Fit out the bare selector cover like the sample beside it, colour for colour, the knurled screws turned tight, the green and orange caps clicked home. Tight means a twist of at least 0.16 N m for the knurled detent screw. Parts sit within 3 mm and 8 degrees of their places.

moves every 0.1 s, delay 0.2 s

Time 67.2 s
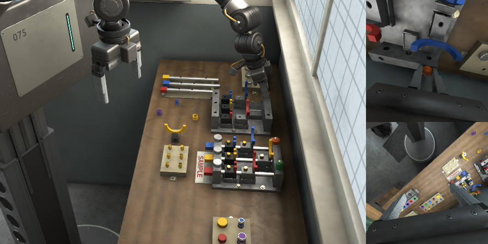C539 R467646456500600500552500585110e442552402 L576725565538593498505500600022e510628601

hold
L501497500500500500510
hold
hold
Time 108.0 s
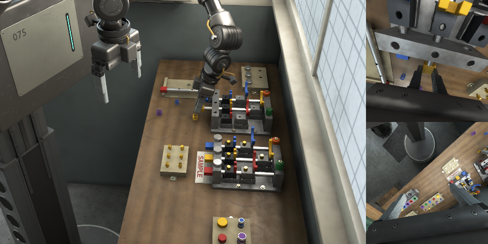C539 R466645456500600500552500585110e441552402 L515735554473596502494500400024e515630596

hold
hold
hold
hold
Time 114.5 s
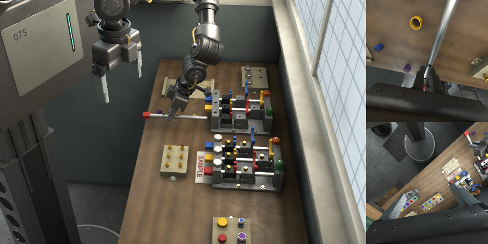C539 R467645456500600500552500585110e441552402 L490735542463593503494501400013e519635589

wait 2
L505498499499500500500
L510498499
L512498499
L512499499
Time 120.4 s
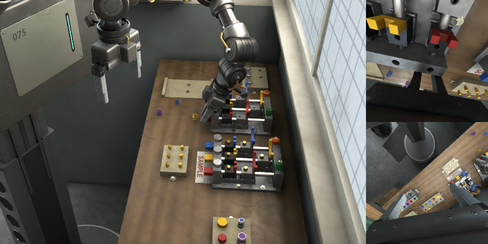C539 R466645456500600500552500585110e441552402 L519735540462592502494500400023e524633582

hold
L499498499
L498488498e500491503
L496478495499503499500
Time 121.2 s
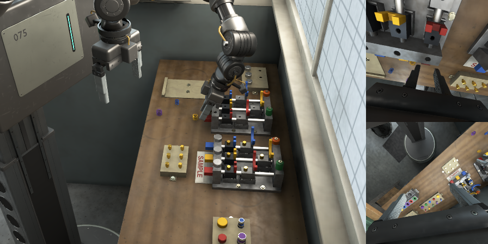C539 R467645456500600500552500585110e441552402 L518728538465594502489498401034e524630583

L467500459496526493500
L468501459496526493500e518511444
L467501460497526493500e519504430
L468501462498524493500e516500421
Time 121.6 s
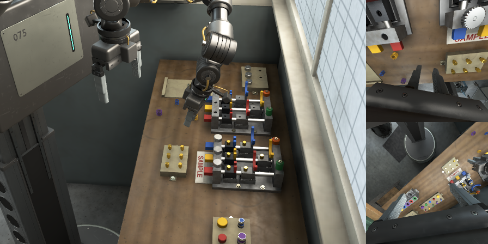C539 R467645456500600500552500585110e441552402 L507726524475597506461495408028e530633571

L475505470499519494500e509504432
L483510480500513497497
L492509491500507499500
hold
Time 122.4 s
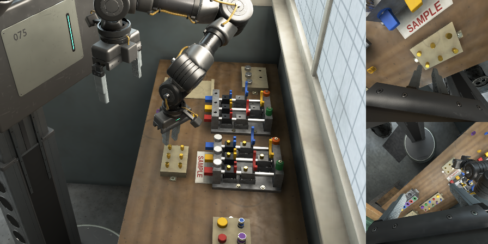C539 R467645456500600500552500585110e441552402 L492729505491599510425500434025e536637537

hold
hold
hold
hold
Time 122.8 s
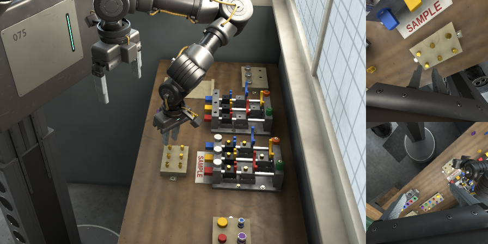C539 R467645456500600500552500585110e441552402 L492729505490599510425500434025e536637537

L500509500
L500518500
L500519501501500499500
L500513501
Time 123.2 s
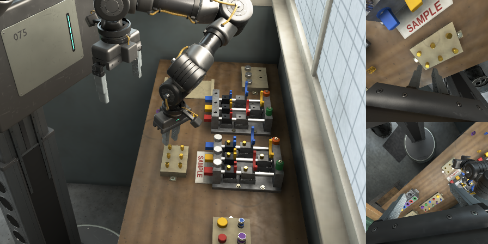C539 R467645456500600500552500585110e441552402 L492729505490599510425499434025e536638538

L500506500
hold
hold
L500500500500500500474
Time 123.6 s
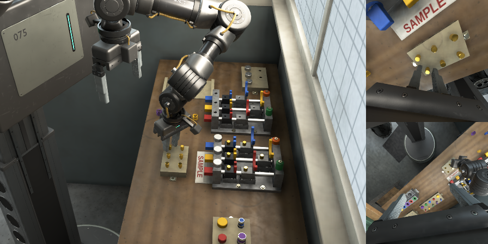C539 R467645456500600500552500585110e441552402 L492736505491599511425501434025e535642537

hold
hold
hold
L500498500
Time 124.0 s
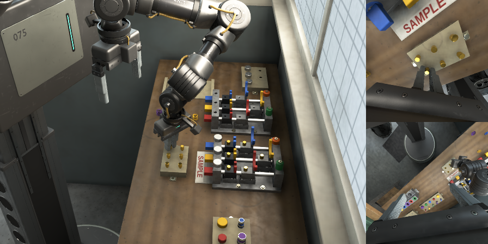C539 R467645456500600500552500585110e441552402 L492736505491599511425500434011e535642537

L500486501500499500500
L502473503
L509461510500496500500e508461513
L515458519500493500500e507452527
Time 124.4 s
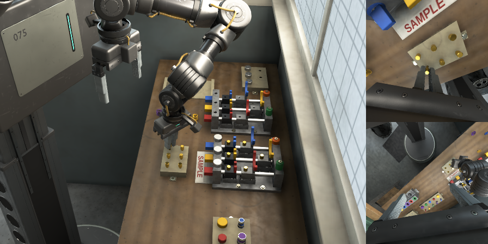C539 R467646456500600500552500585110e441552402 L492734505491599511425500433010e535641537

L524467530500489500500e501458550
L530480539500486500500e492472567
L535492544500484500500
L536497544499484499500
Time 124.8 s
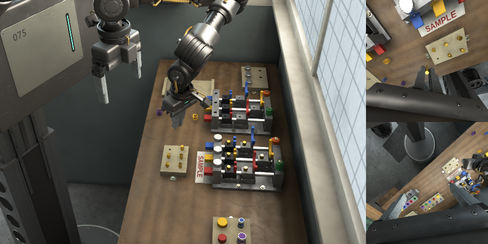C539 R466646456500600500552500585110e441552402 L499718514490599509434500425010e537625549

L536500544500484499500
L535500543500484500500
L535500543500484500500
L536500544500483500500
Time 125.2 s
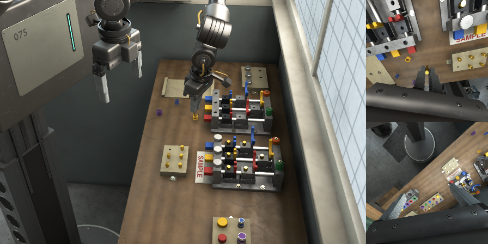C539 R467645456500600500552500585110e441552402 L511717530489599506450500413010e528620578

L536500545501483499500
L536500545501484500500
L536500544501484500500
L534502541500485500500
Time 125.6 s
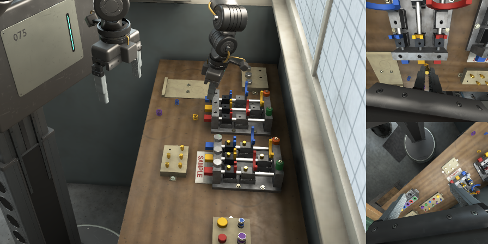C539 R467645456500600500552500585110e441552402 L527717551487599503474500403010e516619596

L525511531500488500500
L515519519501493500500
L507516508501497499500
hold
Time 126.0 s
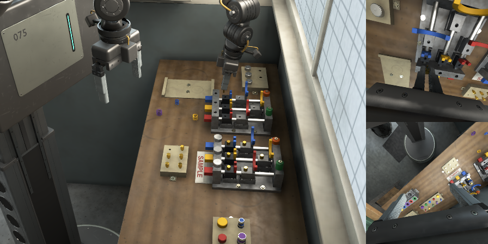C539 R467645456500600500552500585110e441552402 L538720566486599500493499400010e510620602

hold
L499499499500500500500
hold
hold
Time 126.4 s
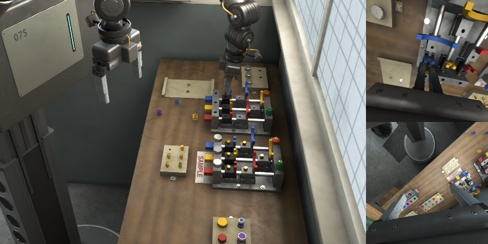C539 R467645456500600500552500585110e441552402 L539723567487599501494500400010e511621601

L500505499
L499510499500500501500
L499512499
L500511499
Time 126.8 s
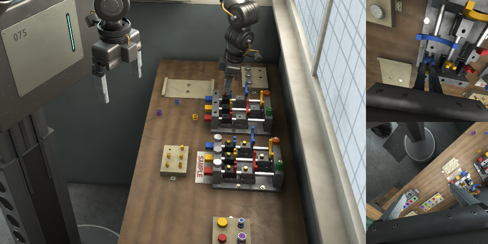C539 R467645456500600500552500585110e441552402 L539724567486599501494500400010e512621601

L500510499
L499509500
L499506500
hold
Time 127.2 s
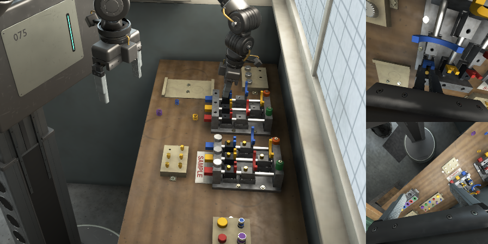C539 R467645456500600500552500585110e441552402 L539729567485599501494500400010e513623599

hold
L500500499501500500513
hold
L500500500500500500500
hold
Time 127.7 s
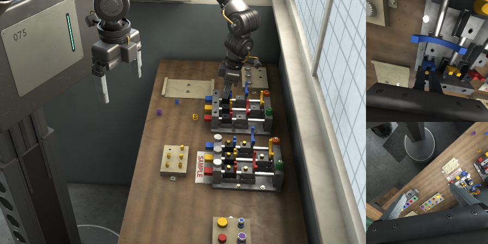C539 R467645456500600500552500585110e441552402 L539730567486599501494500400016e514623598

L499498500
L498488497500498500500
L495477491501494499500
L485479476502484498500e500491502
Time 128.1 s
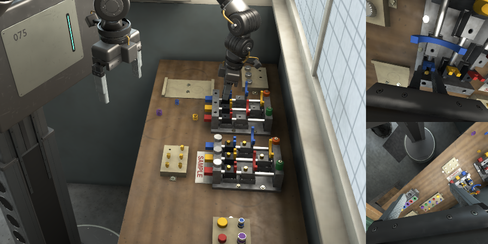C539 R467646456500600500552500585110e441552402 L539730567485599501494500400023e514623598

L475487462504473497500
L470495453504467497500
L469498451504465497500
L469500451503464497500
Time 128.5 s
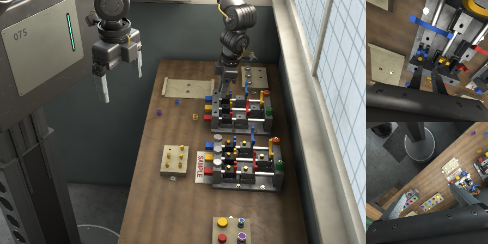C539 R467645456500600500552500585110e441552402 L534723559488599501515503401023e513620599

L469500451503464496503
L469500452502464497500
L469500452501465497500e525505456
L469500452501464497500e526505448
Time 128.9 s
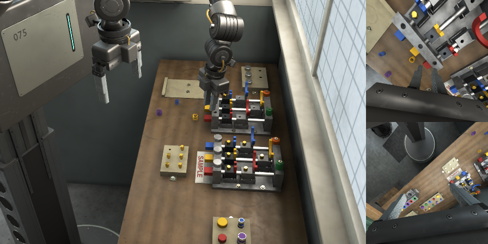C539 R467646456500600500552500585110e441552402 L522722539492600501560505420024e521623589

L470500451501464497500e524509438
L470502452501464497500
L471506455501467497500
L478514468500475498500
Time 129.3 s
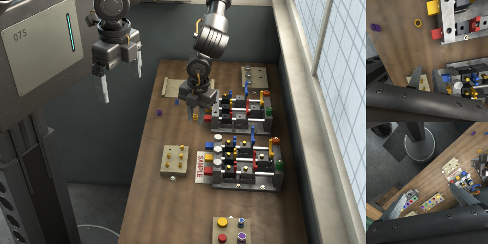C539 R467645456500600500552500585110e441552402 L511722519497600500591503458026e532626569

L487521481500485499500
L495517493
hold
L500501501
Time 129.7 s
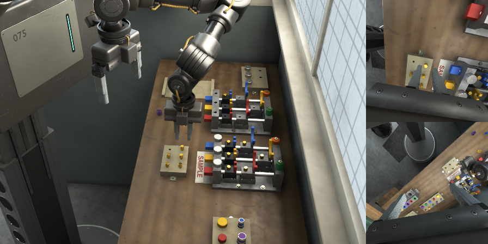C539 R467646456500600500552500585110e441552402 L502728504500600500600500492026e536633548

L500500500
hold
L500504499500500500497
L500513500
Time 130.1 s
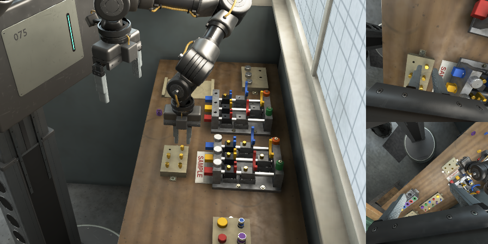C539 R467645456500600500552500585110e441552402 L502730504500600500600500494026e536635547

L499518500
L499515501
L500509500
L500504500
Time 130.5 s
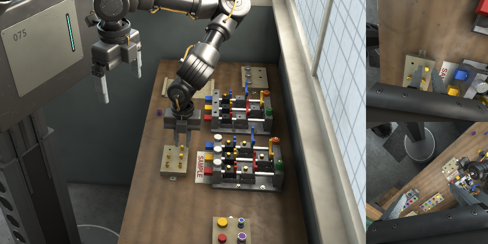C539 R467645456500600500552500585110e441552402 L502734504500600500600500494023e535638547

L500501499500499500477
hold
L500500500
hold
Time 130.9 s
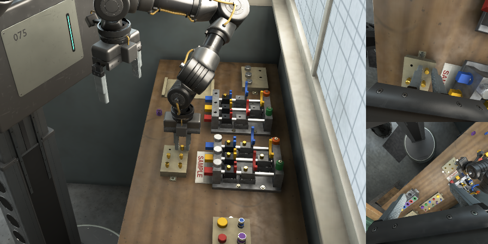C539 R467645456500600500552500585110e441552402 L502736504500600500600500494023e535640547

hold
hold
hold
hold
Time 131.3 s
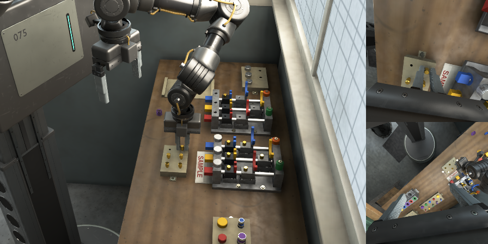C539 R467645456500600500552500585110e441552402 L502736504500600500600500494011e535640547

L500493500
L500481500e504484498
L502466502500499500500e505473501
L505455506500495500500e505464508
L513455515500489500500e502461526
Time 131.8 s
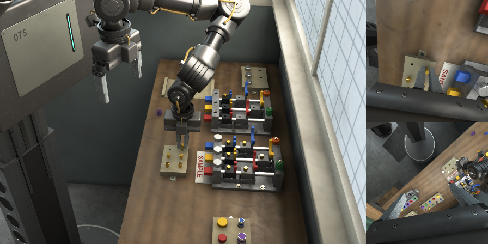C539 R467645456500600500552500585110e441552402 L502733504500600500600500494010e535637547

L522462526500481500500
L529475535500475500500
L533488540500471500500
L536496542501469500500
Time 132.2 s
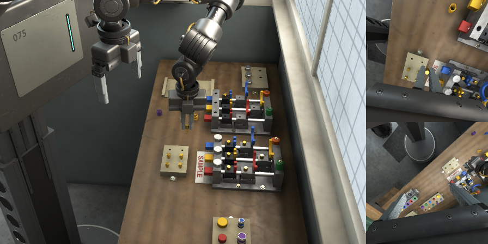C539 R467645456500600500552500585110e441552402 L507716510500600500600500509010e536623557

L536499543501468500500
L536500542501468500500
L535500542500469499500
L536500542500469499500
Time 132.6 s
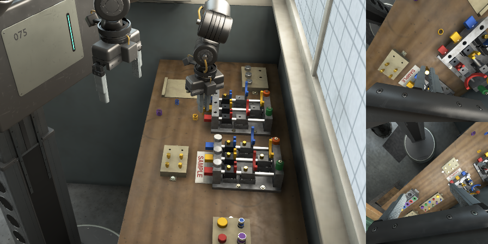C539 R467645456500600500552500585110e441552402 L518713525500600500590501544010e526619581

L536500542500469499500
L536500542501469500500e484497521
L536500542501469500500e486497516
L535503540501470499500e491499511
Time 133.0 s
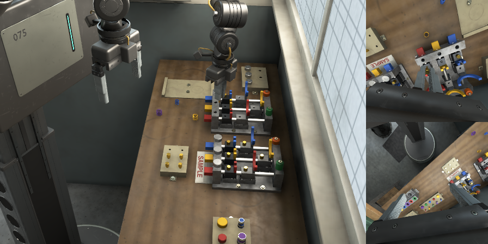C539 R467645456500600500552500585110e441552402 L534713544500600499558501582010e516619596

L534510539500471499500
L527519531500477499500
L516526519500486500500
L506524507501494500500
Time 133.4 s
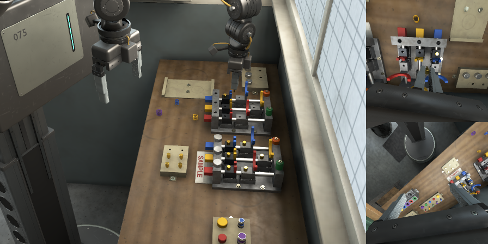C539 R467645456500600500552500585110e441552402 L548715561500600500519500598010e511619601

L501512501
hold
L499499499
hold
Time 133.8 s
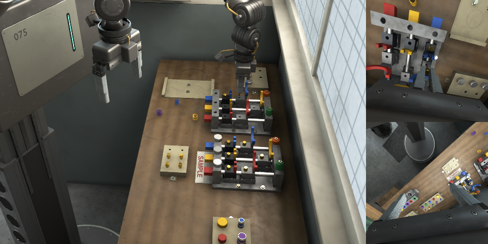C539 R467645456500600500552500585110e441552402 L552723567499600500506500600010e513621599

hold
L500505499
L499510498500500499500
L499511499
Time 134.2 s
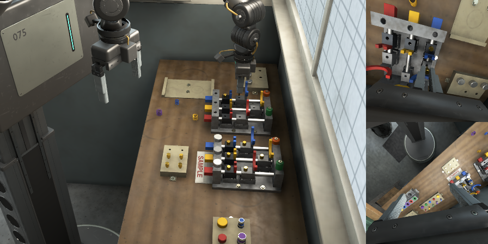C539 R466645456500600500552500585110e441552402 L552723567500600500506500600010e513621599

L499510500
L500510500499500500500
L499510500
L500506500
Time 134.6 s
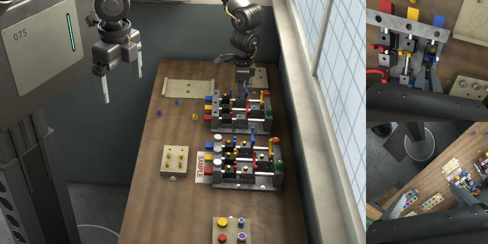C539 R467645456500600500552500585110e441552402 L552727566501600500506500600010e514622598

hold
hold
L499500499
hold
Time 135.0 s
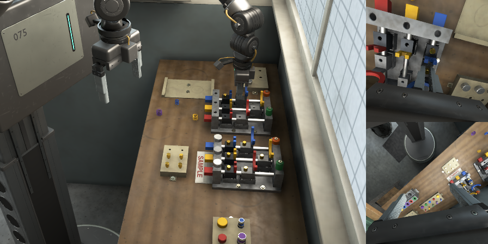C539 R467646456500600500552500585110e441552402 L552730566500600499506501600010e514623598

L499500500500500500513
L500500500
hold
hold
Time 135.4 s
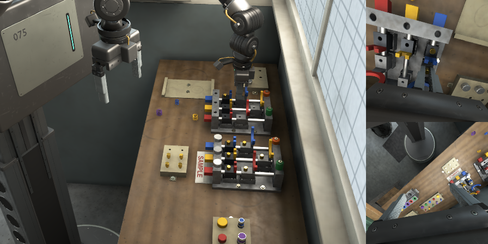C539 R467645456500600500552500585110e441552402 L552730566501600499506501600011e514623598

hold
hold
L499492499
L498479497500501500500
L490471489500507500500
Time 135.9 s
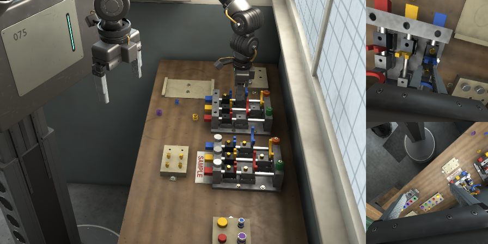C539 R467645456500600500552500585110e441552402 L552730566500600499506501600023e514623598

L479472477500515500500
L468480465501523500500
L463490459501526500500e509496491
L461497456500528501500e514497484
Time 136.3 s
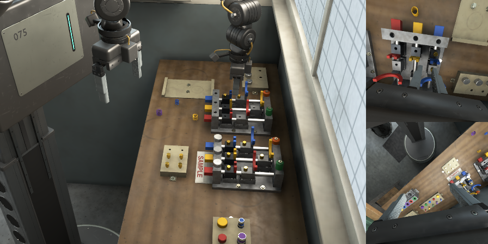C539 R467645456500600500552500585110e441552402 L548721562501600499516501599023e512621600

L461500456500528501500e518499478
L461501457500528501500
L460501457500528500500
L460500456500528500500
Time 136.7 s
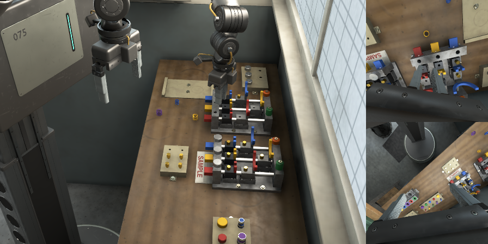C539 R467645456500600500552500585110e441552402 L532718542501600500555500583023e517620595

L461499456500528500500e527504454
L462499456500528501500e526505445
L462500456500528501500e525506439
L461500456500528501503e521508430
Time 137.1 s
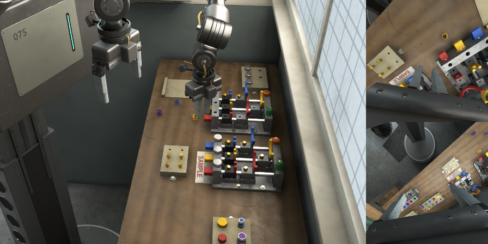C539 R467645456500600500552500585110e441552402 L518719527501600500580499560023e527622579

L460500456500528500500e517508422
L461504457500527500500e511513422
L463512459500526501500e503519427
L471521469500521501500e496525444
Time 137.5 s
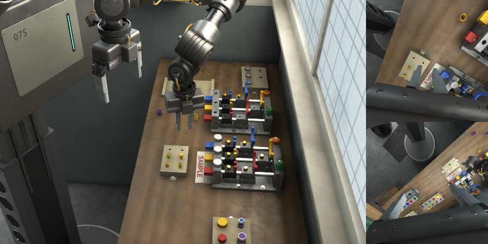C539 R467645456500600500552500585110e441552402 L501719506501600500598499519026e537625551

L482528481499512500500
L493525493499505500500
L499514499
hold
